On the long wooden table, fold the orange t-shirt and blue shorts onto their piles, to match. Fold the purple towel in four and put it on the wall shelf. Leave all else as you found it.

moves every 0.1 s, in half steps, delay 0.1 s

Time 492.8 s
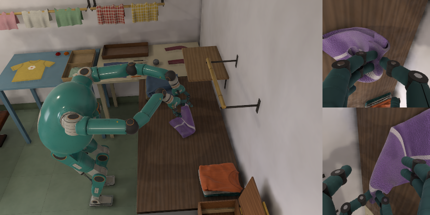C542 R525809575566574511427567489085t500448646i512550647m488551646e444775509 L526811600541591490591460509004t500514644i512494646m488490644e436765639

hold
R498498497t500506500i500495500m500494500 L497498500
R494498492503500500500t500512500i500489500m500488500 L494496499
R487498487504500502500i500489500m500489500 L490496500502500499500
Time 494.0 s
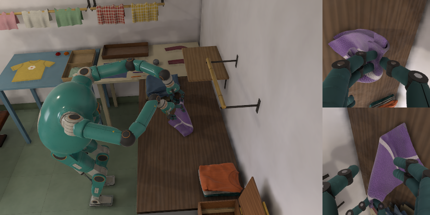C542 R513806563563574523424565497058t500462645i512537646m488537646e440777487 L516806601542591498591459507004t500514644i512494646m488490644e434760647

R464492470516496508500 L467472506511498501500
R465490471520496510500 L466470509514498505500
R465490471521494511500 L465466510516498508500
R466492473523494513500 L466460511519498508500
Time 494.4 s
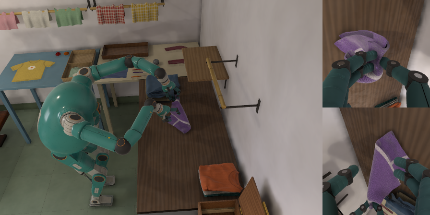C542 R504804556557574536420560504060t500461645i512537646m488538646e433779472 L508799603540591508591460504004t500514644i512494646m488490644e432754650

R466492473523494513500 L465456514519498508500
R467490475524494512500 L464456516518498506500
R467490477524492512500 L465456517518498506500
R467492480523492513500 L465456517519498508500
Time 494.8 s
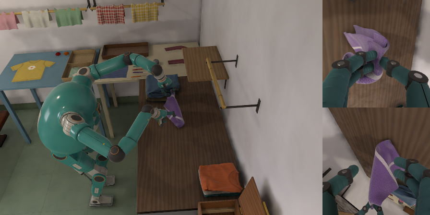C542 R496802551549571551415552510060t500461645i512538646m488538646e426780462 L500790606535591521593464501004t500513644i512494646m488490644e431747649

R466492483523494513500 L465458517519498508500
R466492489523494513500 L464464516516498508500e486460495
R467492493522492516500 L464466516515498509500e485456494
R466492496519492521500 L464468516514498512500e484458492
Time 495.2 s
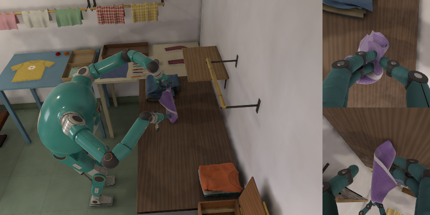C542 R488800548539565565410541513060t500461645i512538646m488538646e419783455 L492781610530590533595469498004t500513644i512494646m488490644e428739647

R468490495517490522500 L464472516513500513500e484458492
R466494496518490524500 L464476516513500513500e484464495
R468492497518490524500 L465474514510500513500e482462494
R469492499516490520500 L469478512510500513500e481464492
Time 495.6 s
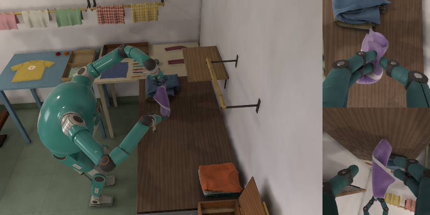C542 R481798548524560576404524512060t500461645i512538646m488538646e417785453 L484775613522589541597478496004t500513644i512494646m488490644e425731646

R473494501514492517500 L470482511509500511500e484468492
R478496502512494516500 L475488510507500509500e488476494
R483496501510494513500 L481488508505500506500e489480496
R488498501506496508500 L488494504504500505500e491484495
